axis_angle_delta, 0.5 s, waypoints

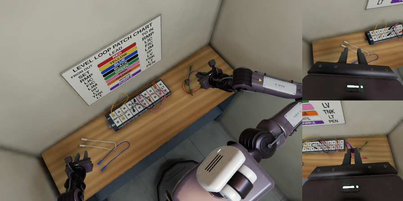R 468 -314 332, 71 -1 -71, 1 -100 3, 10. L 496 384 237, 67 -24 -70, -34 -94 0, 29. Base. Camera 140 148 1319, 34 -17 -93, -57 -82 -5

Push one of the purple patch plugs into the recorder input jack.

right position: 0.3 10.2 -16.5; rotation: 0.88 -0.28 -0.38 1.5; gripper: 0.0
left position: 0.0 0.0 0.0
base: 0.0 0.0 0.0
